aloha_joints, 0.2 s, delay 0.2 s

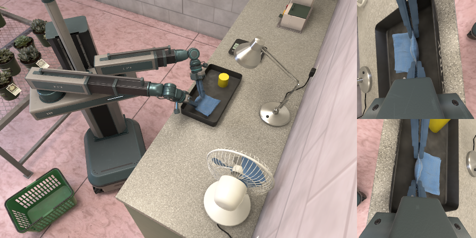R joints -65 122 140 22 -59 -82, 312 574 30, -7 60 -80, 64 64 42, 4. L joints 83 28 33 36 -84 -136, 249 637 29, 60 3 -80, -62 -62 -49, 4. Torso joints 641. Camera 1191 255 1225, -56 14 -82, 28 96 -3
[1.447, 0.028, 0.033, 0.634, -1.463, -2.374, 0.04, -1.135, 0.122, 0.140, 0.381, -1.033, -1.435, 0.05, 0.641]

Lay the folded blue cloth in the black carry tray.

[1.447, 0.028, 0.033, 0.634, -1.463, -2.375, 0.00, -1.133, 0.123, 0.141, 0.384, -1.034, -1.438, 0.00, 0.641]
